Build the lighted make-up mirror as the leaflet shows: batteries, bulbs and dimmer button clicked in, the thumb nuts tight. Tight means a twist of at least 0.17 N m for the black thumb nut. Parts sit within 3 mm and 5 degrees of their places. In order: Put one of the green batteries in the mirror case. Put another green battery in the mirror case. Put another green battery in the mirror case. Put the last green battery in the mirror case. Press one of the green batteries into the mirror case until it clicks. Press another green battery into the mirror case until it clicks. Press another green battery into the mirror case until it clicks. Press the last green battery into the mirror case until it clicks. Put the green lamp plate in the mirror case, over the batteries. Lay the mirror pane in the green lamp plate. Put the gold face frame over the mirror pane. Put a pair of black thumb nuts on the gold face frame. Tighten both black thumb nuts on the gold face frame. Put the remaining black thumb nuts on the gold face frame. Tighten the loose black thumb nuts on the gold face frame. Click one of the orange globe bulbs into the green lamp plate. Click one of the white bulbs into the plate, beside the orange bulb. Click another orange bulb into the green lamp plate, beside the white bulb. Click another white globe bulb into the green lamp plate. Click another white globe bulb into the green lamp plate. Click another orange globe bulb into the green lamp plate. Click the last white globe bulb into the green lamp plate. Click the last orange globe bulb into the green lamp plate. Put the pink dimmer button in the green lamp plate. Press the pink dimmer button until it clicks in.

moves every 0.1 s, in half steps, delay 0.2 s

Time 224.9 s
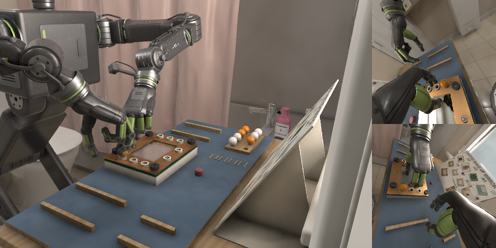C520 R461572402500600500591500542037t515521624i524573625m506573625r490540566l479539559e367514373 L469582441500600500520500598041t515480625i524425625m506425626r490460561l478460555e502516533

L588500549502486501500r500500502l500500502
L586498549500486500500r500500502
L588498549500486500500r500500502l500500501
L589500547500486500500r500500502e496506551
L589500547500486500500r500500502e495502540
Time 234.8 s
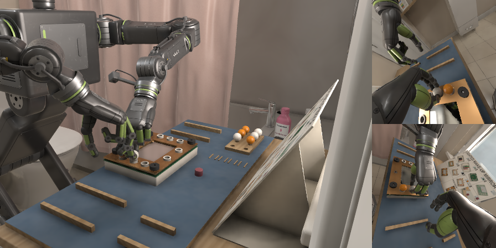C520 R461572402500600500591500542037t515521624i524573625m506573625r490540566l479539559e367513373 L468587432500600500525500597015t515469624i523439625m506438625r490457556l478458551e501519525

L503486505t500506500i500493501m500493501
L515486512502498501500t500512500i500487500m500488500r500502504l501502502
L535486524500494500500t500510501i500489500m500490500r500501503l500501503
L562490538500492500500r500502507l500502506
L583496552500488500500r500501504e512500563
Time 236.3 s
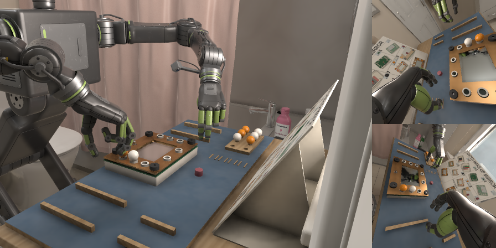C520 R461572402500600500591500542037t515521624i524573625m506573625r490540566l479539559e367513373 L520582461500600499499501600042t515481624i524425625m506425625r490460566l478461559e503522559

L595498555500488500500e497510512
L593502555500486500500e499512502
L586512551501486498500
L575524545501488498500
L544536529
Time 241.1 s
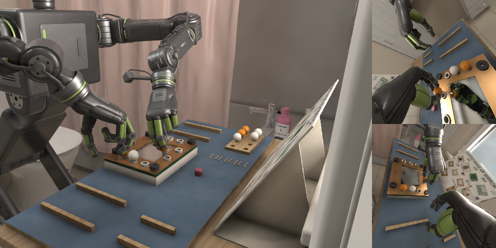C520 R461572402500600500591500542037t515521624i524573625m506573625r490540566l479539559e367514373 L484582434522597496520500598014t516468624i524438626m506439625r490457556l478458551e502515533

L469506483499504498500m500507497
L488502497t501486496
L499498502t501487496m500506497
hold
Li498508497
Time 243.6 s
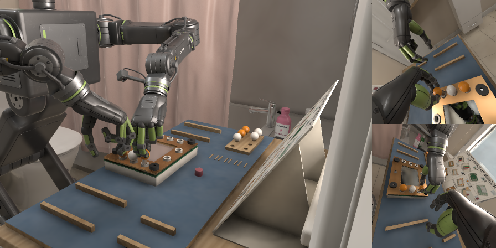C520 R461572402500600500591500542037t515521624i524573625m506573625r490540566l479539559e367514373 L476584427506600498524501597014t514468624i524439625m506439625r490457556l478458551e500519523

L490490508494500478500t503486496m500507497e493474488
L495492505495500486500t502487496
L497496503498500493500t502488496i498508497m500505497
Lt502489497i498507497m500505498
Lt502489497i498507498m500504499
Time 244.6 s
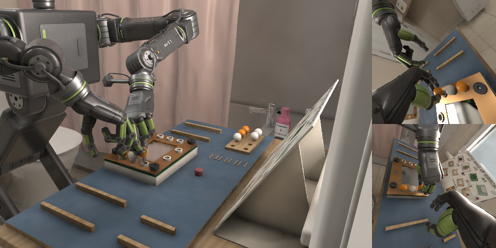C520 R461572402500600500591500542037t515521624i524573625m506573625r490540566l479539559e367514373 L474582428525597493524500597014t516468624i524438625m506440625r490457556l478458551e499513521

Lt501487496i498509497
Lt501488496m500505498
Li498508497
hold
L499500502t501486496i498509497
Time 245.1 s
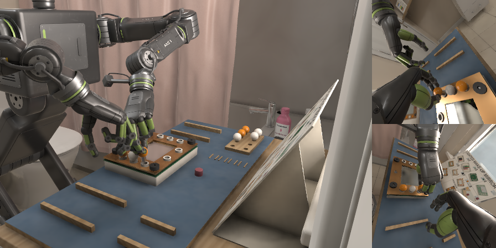C520 R461572402500600500591500542037t515521624i524573625m506573625r490540566l479539559e367514373 L474582428525597494524500597015t515469624i524439625m506440625r490457556l478458551e499513521

L501502502t502483495i498510497m500507497
L499504504t502481494i498511497m500508497
L499506504t502482494i498511496
L497506503501500504500t501484495
L499506502502500509500t502486496i498510497m500507497
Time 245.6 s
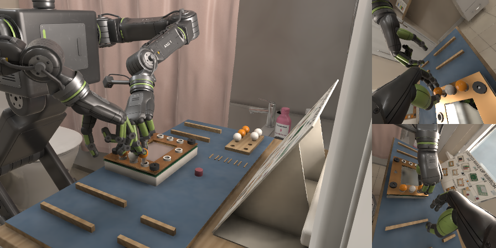C520 R461572402500600500591500542037t515521624i524573625m506573625r490540566l479539559e367514373 L474583428525597493524500597014t515468624i524438626m506439625r490457556l478458551e499513521

L506508502505500518500t502487496i498509497m500506497
L512510501509500527500t503487496i498508497
L514512502508500531500t503488497
L512512501507500529500t504486496
L505512504503500518500t505481494i498510497m500508497
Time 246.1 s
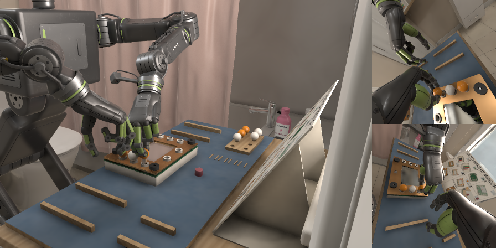C520 R461572402500600500591500542037t515521624i524573625m506573625r490540566l479539559e367514373 L475584427508600498524500597015t513469624i524439625m506439625r490457556l478458551e500516523

L501512504502500507500t505479493i498511496m500510496
Li498512496
hold
hold
L494508507500500494500t505480493
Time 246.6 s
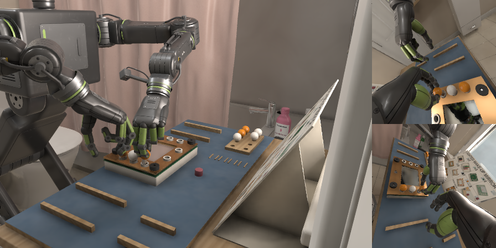C520 R461572402500600500591500542037t515521624i524573625m506573625r490540566l479539559e367514373 L476584427500600499524501597014t514468624i524439625m506439625r490457556l478458551e500519523

L490504508498500485500
L487498509496500476500
L485494508493500471500e491460487
L486492506493500473500
L488490505495500480500t504481494m499509496
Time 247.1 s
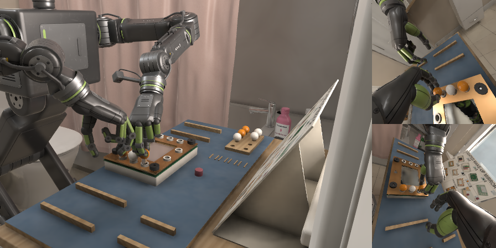C520 R461572402500600500591500542037t515521624i524573625m506573625r490540566l479539559e367514373 L475583428513599497524500597014t515468624i524439625m506439625r490457556l478458551e500515522

Lt503482494i497511496
L499496502499500496500t503483495m500507497
Lt502485495i498511496m500506497
Li499510497m500505498
Lt502485496m500505498
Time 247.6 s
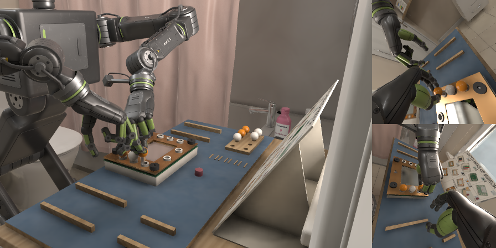C520 R461572402500600500591500542037t515521624i524573625m506573625r490540566l479539559e367514373 L474582428525597494524500597014t516468624i523438625m506440625r490457556l478458551e498510521

L497500503t502486496
L495502503
L495504503t501488496m500504498
L498506501499500502500t501489497i498509497
L498506501501500504500t501490497m500503499
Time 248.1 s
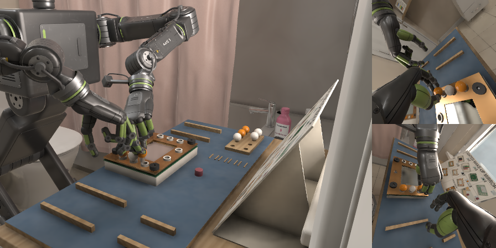C520 R461572402500600500591500542037t515521624i524573625m506573625r490540566l479539559e367514373 L473583428525597494524500597014t516468624i524438626m506440625r490457556l478458551e498511520

L499506504502500507500i498508497
L505508504505502518500t502487496
L512510501507500529500t503485495i498509497m500505498
L515512500508500531500t503482494i498510496m500506497
L515514500507500527500t504480493i498511496m500508497
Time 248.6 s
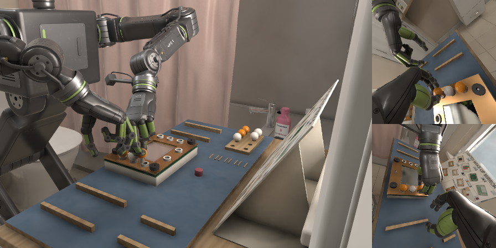C520 R461572402500600500591500542037t515521624i524573625m506573625r490540566l479539559e367514373 L473583428516599496525500597015t515469624i524439625m506440625r490457556l478458551e499511521

L508514502503500518500t504479493i498512496
hold
hold
L492510506500500494500e497488495
L490506506498500485500
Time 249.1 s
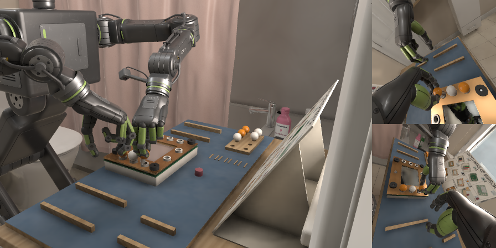C520 R461572402500600500591500542037t515521624i524573625m506573625r490540566l479539559e367514373 L476584427500600499525501597014t514468624i524439625m506440625r490457556l478458551e500516522

L488500507496500476500
L488496507495500472500
L490492506495500474500
L493490504495500480500t504482494i498512496m500507497e494482492
Lt503484495i498511496m500506497e495488495
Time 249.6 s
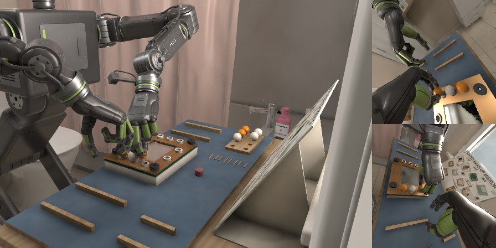C520 R461572402500600500591500542037t515521624i524573625m506573625r490540566l479539559e367514373 L474583427518598496525500597013t515468624i524439625m506440625r490457556l478458551e498509521

Lt503486496
L499498504498500499500t502487496i498510497m500505498
Li498509497m501504498
hold
L499498502t502487497
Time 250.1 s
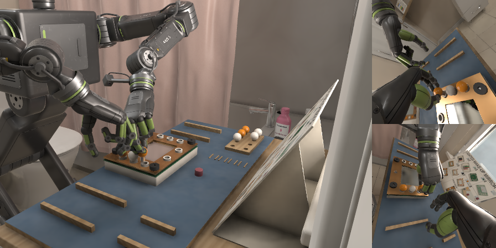C520 R461572402500600500591500542037t515521624i524573625m506573625r490540566l479539559e367514373 L474582428525597493525501597014t515469624i524439625m506440625r490457556l478458551e498507520

L501502502
L503504503
L503506503501500498500t502489497i498508497m499504499
L501506502t502491497m500503499
L499506502501500502500t502492498i498506498m500502500
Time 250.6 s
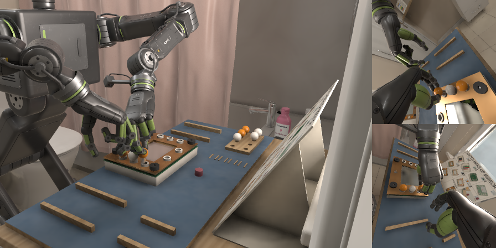C520 R461572402500600500591500542037t515521624i524573625m506573625r490540566l479539559e367514373 L474583428525597493525500597014t515469624i524439625m507440625r490457556l478458551e498507520

L501506504502500509500t502492498m500501500
L505508504505500518500t503488497i499507498m500502499
L510510501509500527500t503487496m500503499
L515512500508500531500t503486496
L512514501507500529500t504485495i498508497m500504498
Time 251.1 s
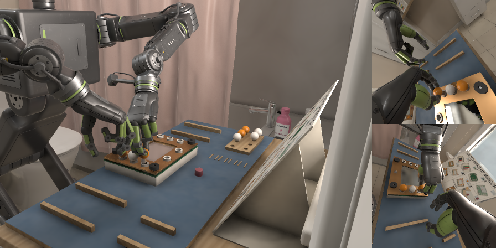C520 R461572402500600500591500542037t515521624i524573625m506573625r490540566l479539559e367514373 L475584427517599496525500597015t514469624i524439625m506440625r490457556l478458551e498508520

L507514504505500518500i498510497m500506498
L500512506t504485495i498511496m500507497
Lt505482494i497514495m500510496
Li497515495
L496510507501500498500t505481494
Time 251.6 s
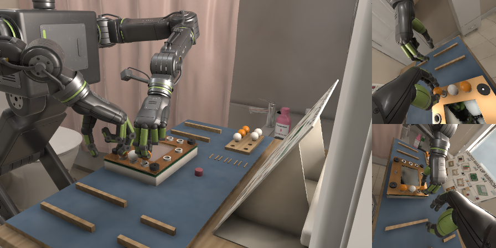C520 R461572402500600500591500542037t515521624i524573625m506573625r490540566l479539559e367514373 L477584427500600500524500597014t514467623i524438625m506438625r490457556l478458551e499514522

L493508509500500494500e496484493
L489504509498500485500
L485498510496502476500
L481494509495502472500t505483494i497513495m499509496e491472489
L483494508495500474500t504483495i498512496m499508497e494488492
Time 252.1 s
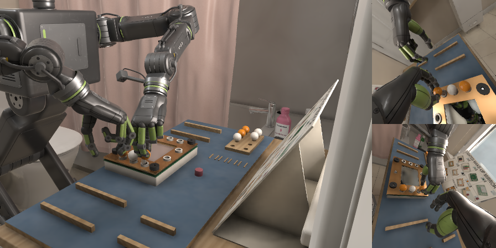C520 R461572402500600500591500542037t515521624i524573625m506573625r490540566l479539559e367514373 L476584427508600498524500597014t514467624i524439625m507439625r490457556l478458551e498510521

L488492505495500482500t504485495i498511496m500506497e497498495
L495492505496500491500t503486496m500505498e500500500
Lt502487496i498510497m500504498e501504498
Lt501488497i498509497m500503499
Lt501489497
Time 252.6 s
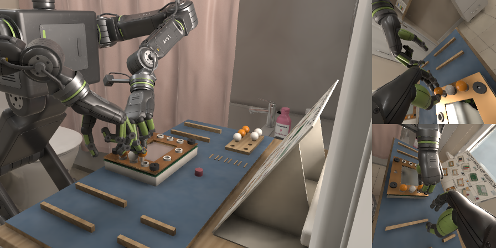C520 R461572402500600500591500542037t515521624i524573625m506573625r490540566l479539559e367514373 L474582428525597494525500597014t516468624i524439625m506440625r490457556l478458551e497506520

L498498501t501490497i498508497m500502499
L499500498t501491497
L500502494499500498500
L501504496t501489497
L499504502500500500500t502484495i498510497m500504498
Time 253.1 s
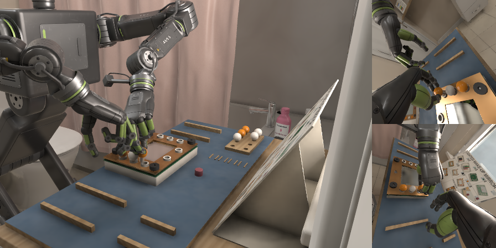C520 R461572402500600500591500542037t515521624i524573625m506573625r490540566l479539559e367514373 L474583427525597494525500597014t516469624i524439625m506440625r490457556l478458551e497506519

L499504504501500504500t502480494i498512496m500506498
L499506504502500507500
L506508502505500518500m500507497
L510510501509500529500t503484495m500507497
L514514502508500531500t504486495i498510496m500506497
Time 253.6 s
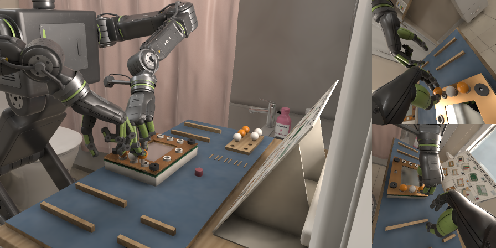C520 R461572402500600500591500542037t515521624i524573625m506573625r490540566l479539559e367514373 L474583427522597494525500597014t514468624i524439625m506439625r490457556l478458551e497507519

L512516501507500527500t504487496i498509497m500505498
L505514504505500518500t504487496
Lt505481494i498510497m500506498
Lt505479493i498512496m500507497
Lm500508497
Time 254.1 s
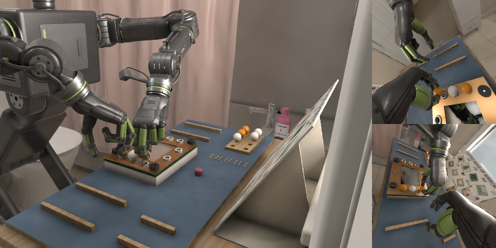C520 R461572402500600500591500542037t515521624i524573625m506573625r490540566l479539559e367514373 L476584426500600500524500597014t514469624i524439625m506440625r490457556l478458551e499513520

L496512507501500498500t506479493
L493508509498500491500e497484497
L489504509498502485500e492468492
L485500510496502476500t505481494e492470492
L485496510495500472500e494484492
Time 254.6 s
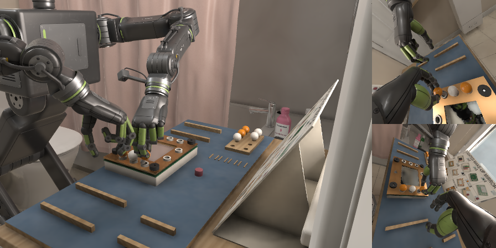C520 R461572402500600500591500542037t515521624i524573625m506573625r490540566l479539559e367514373 L476584426505600498524501597014t514468624i524439625m506440625r490457556l478458551e499512521

L487492509494500476500t504484495i498511496m500506497
L490490508495500482500t503486496i498510497m500505498
L495492505497500489500t503487496i498509497m500504498
Lt502488497
Lt502489497i498508497m500503499
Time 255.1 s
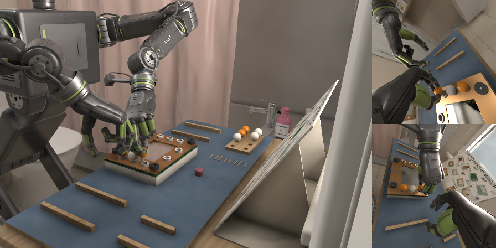C520 R461572402500600500591500542037t515521624i524573625m506573625r490540566l479539559e367514373 L474582427525597494525500597014t516468624i524439625m507440625r490457556l478458551e497506519

hold
Lt502490497m500502499
L500500506
L500502508t502489497
L500506508t502487496i498509497m500503498
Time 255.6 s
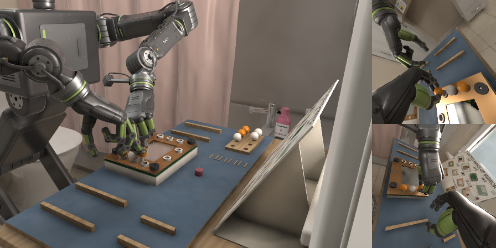C520 R461572402500600500591500542037t515521624i524573625m506573625r490540566l479539559e367514373 L474582427525597494525500597014t516469624i524439625m507440625r490457556l478458551e497506519

L498506506t502485496i498510497m499504498
L499506504501500504500t502485495
L499506502502500507500t502483494i498511496m500505498
L506508502505500518500t503484495
L510510501507500529500m500506498
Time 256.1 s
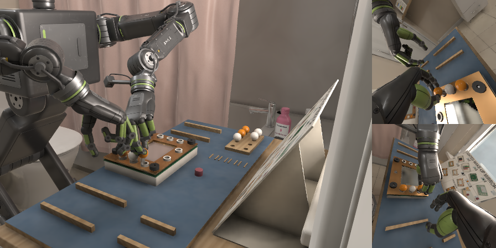C520 R461572402500600500591500542037t515521624i524573625m506573625r490540566l479539559e367514373 L474583428524597494525500597014t515468624i524439625m506440625r490457556l478458551e498507520

L515512500508500531500t504482494i498511496m500507497
L512514501507500527500t505481494i498512496m500508497e507534504
L505514504503500518500e504522501
L500512506502500507500e501514496
L498512506t506482494
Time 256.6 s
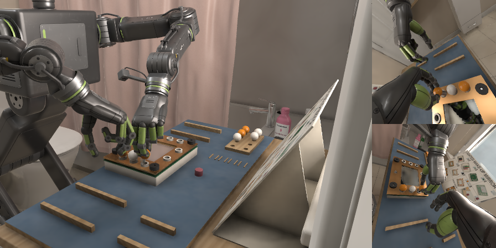C520 R461572402500600500591500542037t515521624i524573625m506573625r490540566l479539559e367514373 L476584427502600499524501597013t514468624i524439625m507439625r490457556l478458551e499511521

hold
Lt506484495i497512496m499508497
L494508507500500494500
L490504508498500485500t506485496
L486500506496500476500i498512496m500507497e491470489
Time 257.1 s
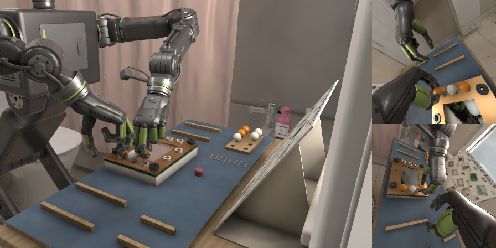C520 R461572402500600500591500542037t515521624i524573625m506573625r490540566l479539559e367514373 L476584427501600499524501597013t514467623i524438625m506439625r490457556l478458551e499512522

L484494506494500469500e492480490
L484492504493502473500
L489492501495500482500t503487496i498510497m500504498
L495492503496500491500t501489497i498509497m500502499
Lt501491497i498508497m500501499
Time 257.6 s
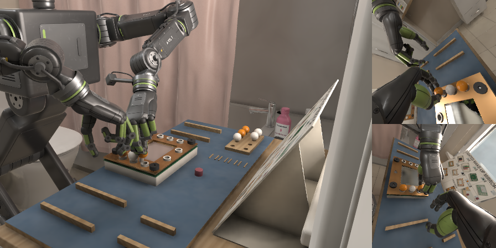C520 R461572402500600500591500542037t515521624i524573625m506573625r490540566l479539559e367514373 L474583428522597494525500597013t517468624i524439625m506441625r490457556l478458551e497506520

L499496502t500493498i498507498
Lm500500499
L499498502498500499500t501489497i499508497m500502499
L507498504488504507500t501486496i499510497m500504499
L515498506478506513500t502485495
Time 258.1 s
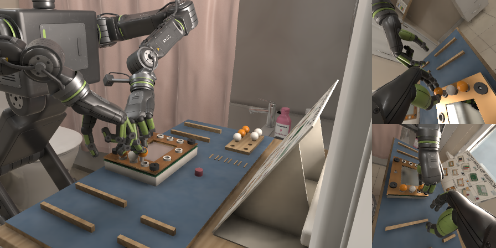C520 R461572402500600500591500542037t515521624i524573625m506573625r490540566l479539559e367514373 L474582427525597493525501597015t516469624i523439625m506440625r490457556l478458551e497506520

L515500506481504509500t502484495m500505498
L510500503493502504500t502486496m500504498
L502500501t501489497
L498502499t501490497i498509497m500503499
L499504502t501491497i498508497m500502499
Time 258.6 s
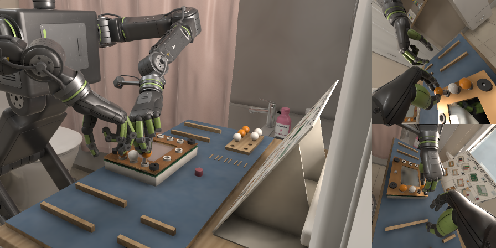C520 R461572402500600500591500542037t515521624i524573625m506573625r490540566l479539559e367514373 L477582427518597482527513595014t516468624i524439626m506440625r490457556l478458551e500511526

L501504504
L501506504499500498500t502491498i499507498
L499506504498500493500t502488497i499508497m500503499
L493506504495500482500t502484495i498510496m500505498
L486506505493500471500
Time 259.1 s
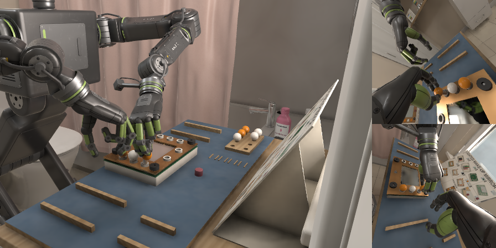C520 R461572402500600500591500542037t515521624i524573625m506573625r490540566l479539559e367514373 L477584427520596481528513595014t515469624i524439625m506440625r490457556l478458551e501513526

L484506506492500469500e500526492
L486504505493500473500t502485496i499511497
L493504504496500484500
L497504503
Lt502487496
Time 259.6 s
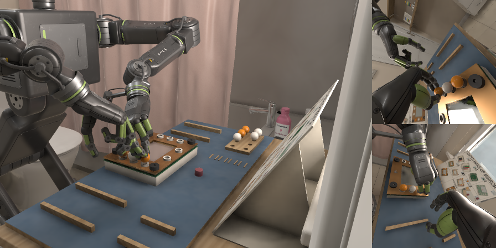C520 R461572402500600500591500542037t515521624i524573625m506573625r490540566l479539559e367514373 L475586428541588476530512594013t515468624i524439625m506440625r490457556l478458551e501520524

Lt501491497i498508497m500503499
Lt501494498i498506498m500501500
Lt501495499i498505499r500500501
Lt501496499i499503499l500500501
Lt500498500i500502500m500501500r500501500l500500501
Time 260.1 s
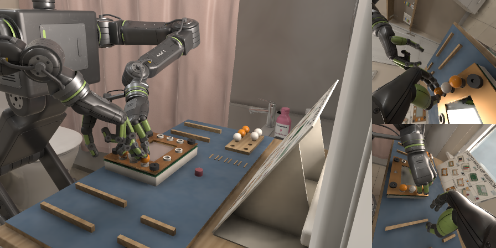C520 R461572402500600500591500542037t515521624i524573625m506573625r490540566l479539559e367514373 L474586428541588475531512594014t515469624i524439625m506440625r490457556l478458551e501520525

L499496502t500501500i501499500m500499500r500500499l500500499
L499494502t500503500i500497500m500497500l500500499
L499494502t500505500i500495500m500494500
L499496502503500505500t500512500i500487500m500486500r500500503l501501504
L502498501507498512500t500510500r500501504l501501503
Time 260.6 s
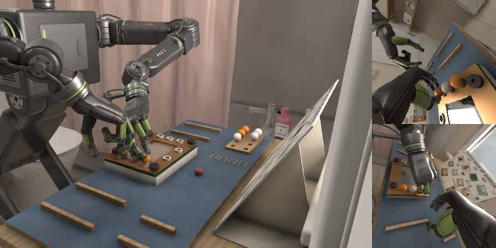C520 R461572402500600500591500542037t515521624i524573625m506573625r490540566l479539559e367514373 L475586428541588476531512594019t515471624i524437626m506438625r490457556l478458551e501520525

L504500501511496522500r500502507l501502505
L504502499513496527500i499498500m500497500r499501504l500501503
L504502499517498530500r499499503l500500503
L506500500517498530500r500500502l500500503
L506500500515498529500r500500502l500500502
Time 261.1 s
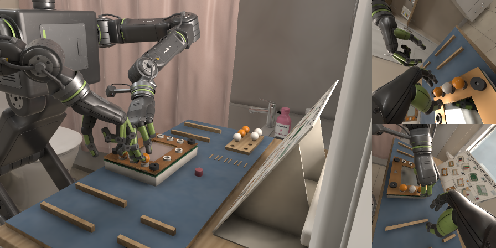C520 R461572402500600500591500542037t515521624i524573625m506573625r490540566l479539559e367514373 L475587428526595485527507596042t514482624i524425626m506425625r490459562l478461556e500515524

L504502499515498529500
L504502499513498522500r500501501l501500501e498508491
L502500501508500517500r500501501
L499498502504500509500
Lr500501501
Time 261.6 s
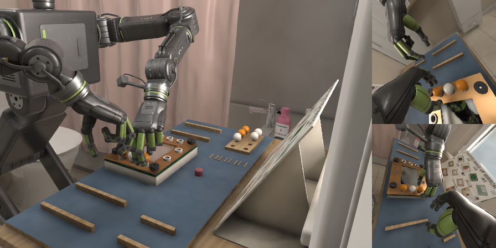C520 R461572402500600500591500542037t515521624i524573625m506573625r490540566l479539559e367514373 L476588427503600499525500597042t514482624i524425626m506425625r490459565l479461559e498511520

L499498504
hold
Lt501493500i500507500m500506500
Lt501487500i500513500m500512500
Lt500488500i500513500m500512500
Lt500494500i500507500m500506500
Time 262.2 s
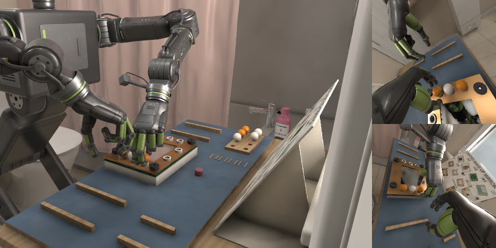C520 R461572402500600500591500542037t515521624i524573625m506573625r490540566l479539559e367514373 L476588427500600500524500597030t515476625i524431626m506431626r490460566l479461559e499513520

Lt500500499i500503499
Lt501491497i499506498m500503498r500500499l500500499
Lt502482494i499509496m499507496r500500497l500500497
Lt503477493i498512496m499510496
Lr500500497
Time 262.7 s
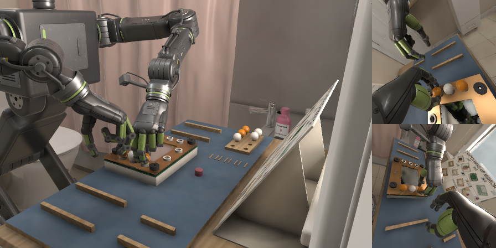C520 R461572402500600500591500542037t515521624i524573625m506573625r490540566l479539559e367514373 L476588427500600500524500597018t515471624i524437626m506438625r490460565l479461558e499513521

Li498513496r500500497l501499498
Lt502483494i498512496m500507497l501499498
Lt502486496i498510497m500505498r500500497l501499498
Ll500500498
Lt502485496r500499497l500500498
L499504502t502484495i498511497m500506498l500500498
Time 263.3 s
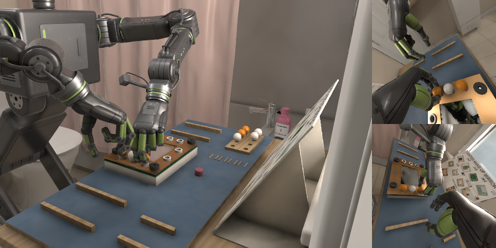C520 R461572402500600500591500542037t515521624i524573625m506573625r490540566l479539559e367514373 L476588427500600500524500597017t515470624i524437626m506438625r490460560l479459554e499513521

L499510502r500499498l500499498
L499520502t503482494m500506497
L499528504t503479493i498512496m500507497r500499499e498512491
L501534504t503476492i498513495m500508496e498514491
L501540504m500509496r499499499e498516491
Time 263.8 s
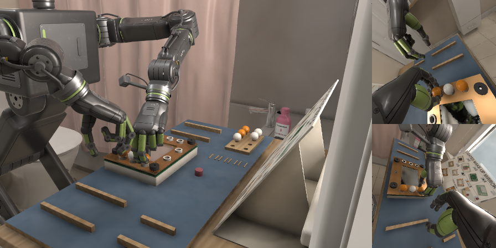C520 R461572402500600500591500542037t515521624i524573625m506573625r490540566l479539559e367514373 L476588427500600499524501597017t515471624i524438626m506439624r490459557l478459551e499513520

L501538504t503475492m500508497r499499499
Lr500498499
hold
hold
L501520504
L501504504
